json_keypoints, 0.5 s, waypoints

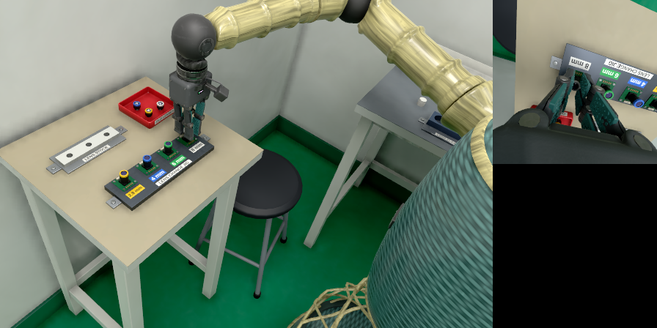R 690 75 856, 0 0 -100, -1 100 0, 13. Base. Camera 230 625 1480, 33 -63 -71, -80 -59 15
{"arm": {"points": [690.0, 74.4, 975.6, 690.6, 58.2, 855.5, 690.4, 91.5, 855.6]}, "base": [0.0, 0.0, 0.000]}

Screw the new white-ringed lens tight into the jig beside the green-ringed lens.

{"arm": {"points": [689.6, 74.5, 973.4, 677.1, 67.2, 853.4, 702.5, 82.2, 853.5]}, "base": [-0.1, 0.0, 0.000]}
